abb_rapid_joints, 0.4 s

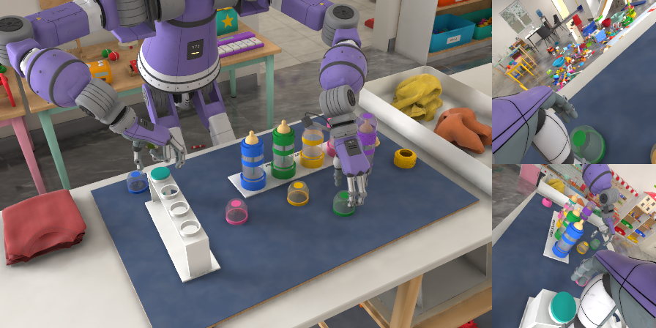R joints 118 79 -105 109 115 -50 -52, 434 -273 152, 0 0 -100, 36 93 0, 75, tips 15 2 124, 24 92 126, 7 92 126, -10 40 66. L joints 102 28 -95 69 54 -45 47, 668 115 66, 0 0 -100, -99 17 0, 68, tips 15 -5 125, 24 -87 125, 7 -88 125, -10 -40 66. Torso joints 420. Base. Camera 1401 -518 841, -73 36 -58, 47 88 -4
T_ROB_R: MoveAbsJ [118.0,78.8,-105.3,109.1,114.6,-49.7,-52.2], vmax, fine, tool0;
T_ROB_R: g_MoveTo 75.3;
T_ROB_R: Set_thumb [14.6,1.8,124.3];
T_ROB_R: Set_index [23.6,92.2,125.6];
T_ROB_R: Set_middle [6.7,92.1,125.8];
T_ROB_R: Set_ring [-9.7,40.2,65.9];
T_ROB_L: MoveAbsJ [101.6,28.0,-94.7,68.9,54.1,-45.3,47.1], vmax, fine, tool0;
T_ROB_L: g_MoveTo 68.2;
T_ROB_L: Set_thumb [14.7,-4.6,124.5];
T_ROB_L: Set_index [23.8,-87.0,125.1];
T_ROB_L: Set_middle [6.8,-88.4,125.1];
T_ROB_L: Set_ring [-9.8,-40.1,66.0];
Set_torso [420.4];
Set_base [0.0,0.0,0.0];

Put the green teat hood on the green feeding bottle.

T_ROB_R: MoveAbsJ [124.9,78.4,-112.7,109.2,116.1,-48.6,-52.9], vmax, fine, tool0;
T_ROB_R: g_MoveTo 75.6;
T_ROB_R: Set_thumb [14.1,1.5,124.3];
T_ROB_R: Set_index [23.6,92.4,125.6];
T_ROB_R: Set_middle [6.7,92.3,125.8];
T_ROB_R: Set_ring [-9.7,40.2,66.0];
T_ROB_L: MoveAbsJ [98.7,26.4,-95.0,65.3,52.0,-42.1,47.7], vmax, fine, tool0;
T_ROB_L: g_MoveTo 38.7;
T_ROB_L: Set_thumb [14.7,-21.7,124.5];
T_ROB_L: Set_index [23.8,-77.7,125.2];
T_ROB_L: Set_middle [6.7,-73.7,125.2];
T_ROB_L: Set_ring [-9.8,-40.1,65.4];
Set_torso [418.9];
Set_base [0.0,0.1,0.0];
